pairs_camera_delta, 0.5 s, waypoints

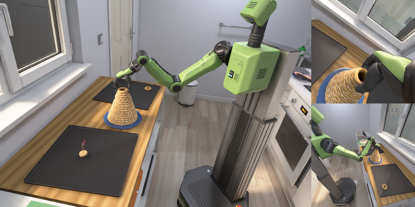R -192 -82 1232, -8 88 46, -99 -13 9, 55, tips 15 11 125, 21 81 126, 4 82 125, -13 75 122. Base. Camera 758, 7 -87 -49

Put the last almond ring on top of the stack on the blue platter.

position x=+0 y=+1 z=+0 rotation rx=-0.1 ry=+0.0 rz=-0.1 grip=+18 thumb thumb_x=+0 thumb_y=-8 thumb_z=+0 index index_x=+0 index_y=+10 index_z=+0 middle middle_x=+0 middle_y=+10 middle_z=+0 ring ring_x=+0 ring_y=+16 ring_z=+0 | base forward=+0 left=+0 turn_left=+0.0
